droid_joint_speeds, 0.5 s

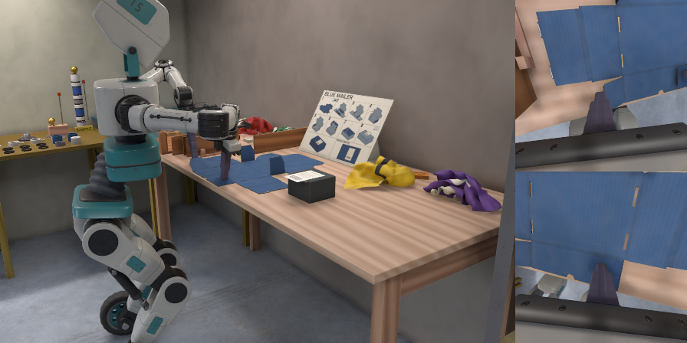R joints 90 54 -94 124 -84 74 -123, 353 -137 20, -5 25 -97, 21 -94 -26, 0. L joints 116 50 -115 142 -86 60 -79, 293 118 44, 6 -25 -97, 21 -94 25, 0. Torso joints 243. Base. Camera -41 -1755 536, 30 91 -29, 95 -32 -2

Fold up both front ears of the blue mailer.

[0.02, -0.01, 0.01, 0.01, 0.01, 0.02, 0.02, 1.00, -0.04, -0.57, 0.10, -0.28, -0.01, -0.20, 0.31, 1.00, -0.007, 0.000, -0.001, -0.002]
